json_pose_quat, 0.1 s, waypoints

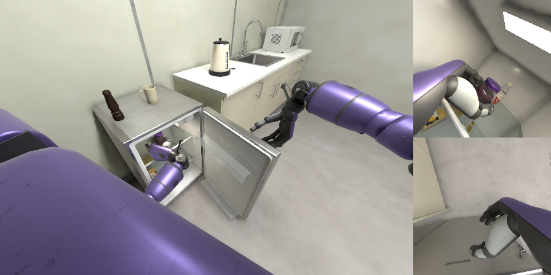R 889 61 817, -30 70 -65, 29 -58 -76, 102, tips 26 18 218, 37 146 220, 7 146 219, -22 146 213, -48 150 191. L 691 772 635, 70 68 -23, 67 -73 -12, 70, tips 30 -30 218, 38 -127 219, 7 -126 219, -22 -122 213, -48 -126 191. Camera 147 39 1387, 66 36 -66, 47 -88 -1
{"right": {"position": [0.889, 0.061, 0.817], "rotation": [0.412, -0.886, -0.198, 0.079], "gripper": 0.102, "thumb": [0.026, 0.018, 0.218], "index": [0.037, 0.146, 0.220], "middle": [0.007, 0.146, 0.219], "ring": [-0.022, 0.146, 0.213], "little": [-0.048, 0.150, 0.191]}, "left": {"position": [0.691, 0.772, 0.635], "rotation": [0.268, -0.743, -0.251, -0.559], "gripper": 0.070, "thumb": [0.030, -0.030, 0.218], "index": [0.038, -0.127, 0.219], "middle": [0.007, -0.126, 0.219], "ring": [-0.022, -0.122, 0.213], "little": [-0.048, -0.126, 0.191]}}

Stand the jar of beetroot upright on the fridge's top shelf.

{"right": {"position": [0.889, 0.061, 0.816], "rotation": [0.411, -0.886, -0.200, 0.075], "gripper": 0.103, "middle": [0.006, 0.146, 0.220]}, "left": {"position": [0.690, 0.771, 0.631], "rotation": [0.265, -0.744, -0.253, -0.558], "gripper": 0.078, "thumb": [0.029, -0.026, 0.218], "index": [0.038, -0.132, 0.219], "middle": [0.007, -0.131, 0.219], "ring": [-0.022, -0.126, 0.213], "little": [-0.048, -0.131, 0.191]}}
